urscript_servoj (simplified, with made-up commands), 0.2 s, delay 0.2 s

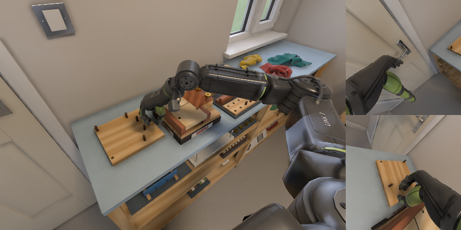R joints 82 56 -79 111 84 -56 2, 482 -152 108, 5 0 -100, 61 79 4, 18, tips 15 30 124, 24 64 126, 6 64 125, -10 40 66, -21 39 60. L joints 109 65 -72 102 83 -93 36, 480 328 317, 0 0 -100, -100 0 0, 96, tips 15 12 123, 21 -106 124, 4 -106 125, -13 -107 122, -28 -104 102. Torso joints 340. Base. Camera 96 -36 514, 65 -33 -69, -45 -89 0
right: servoj([1.4284, 0.9792, -1.3825, 1.9386, 1.4587, -0.9824, 0.0355])
right: rq_move(206)
right: set_thumb([0.015, 0.030, 0.124])
right: set_index([0.024, 0.064, 0.126])
right: set_middle([0.006, 0.064, 0.125])
right: set_ring([-0.010, 0.040, 0.066])
right: set_little([-0.021, 0.039, 0.060])
left: servoj([1.8964, 1.1268, -1.2496, 1.7786, 1.4427, -1.6279, 0.6258])
left: rq_move(0)
left: set_thumb([0.015, 0.012, 0.123])
left: set_index([0.021, -0.106, 0.124])
left: set_middle([0.004, -0.106, 0.125])
left: set_ring([-0.013, -0.107, 0.122])
left: set_little([-0.028, -0.104, 0.102])
set_torso([0.340])
set_base([0.000, 0.000, 0.0000])

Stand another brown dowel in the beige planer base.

right: servoj([1.5050, 1.1945, -1.3333, 1.9169, 1.6202, -1.0600, -0.0658])
right: set_thumb([0.015, 0.031, 0.125])
right: set_index([0.024, 0.063, 0.126])
right: set_little([-0.021, 0.039, 0.059])
left: servoj([1.8978, 1.1243, -1.2495, 1.7752, 1.4427, -1.6295, 0.6246])
set_torso([0.339])
set_base([0.000, 0.000, 0.0003])
